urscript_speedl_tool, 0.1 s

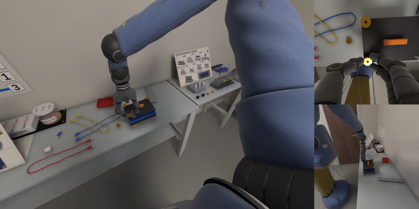R -156 470 448, 0 100 0, 92 0 39, 13, tips 0 -18 177, 15 16 178, -15 17 179. Base. Camera 590, 0 66 75, 100 0 0

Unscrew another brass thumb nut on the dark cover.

speedl(in_tool([0.000, 0.000, 0.000, -0.01, 0.00, -1.77]), a=5)
rq_move(255)
set_thumb([0.000, 0.000, 0.000])
set_index([0.000, 0.000, 0.000])
set_middle([0.000, 0.000, 0.000])
set_base([0.000, 0.000, 0.00])
